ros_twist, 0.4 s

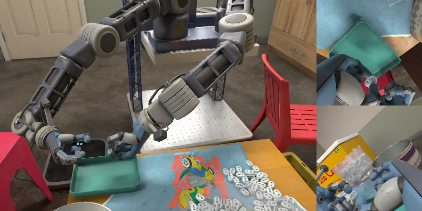R 712 -477 108, 22 98 0, 98 -22 0, 23, tips 14 15 91, 14 64 91, 5 37 62, -9 34 55. L 722 -435 99, 1 -100 -9, 18 -9 98, 5, tips 14 -26 90, 16 -50 91, 6 -38 53, -8 -36 47. Camera 1205 -410 520, -83 18 -53, 22 98 -1

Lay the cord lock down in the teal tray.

right_twist: {linear: {x: -0.061, y: -0.117, z: 0.060}, angular: {x: 0.00, y: 0.01, z: -0.36}}
right_gripper: {position: 0.023}
right_thumb: {thumb_x: 0.000, thumb_y: 0.000, thumb_z: 0.000}
right_index: {index_x: 0.000, index_y: 0.000, index_z: 0.000}
right_middle: {middle_x: 0.000, middle_y: 0.000, middle_z: 0.000}
right_ring: {ring_x: 0.000, ring_y: 0.000, ring_z: 0.000}
left_twist: {linear: {x: -0.003, y: 0.020, z: -0.016}, angular: {x: 0.30, y: -0.48, z: -0.45}}
left_gripper: {position: 0.000}
left_thumb: {thumb_x: 0.000, thumb_y: 0.000, thumb_z: 0.000}
left_index: {index_x: 0.000, index_y: 0.000, index_z: 0.000}
left_middle: {middle_x: 0.000, middle_y: 0.000, middle_z: 0.000}
left_ring: {ring_x: 0.000, ring_y: 0.000, ring_z: 0.000}
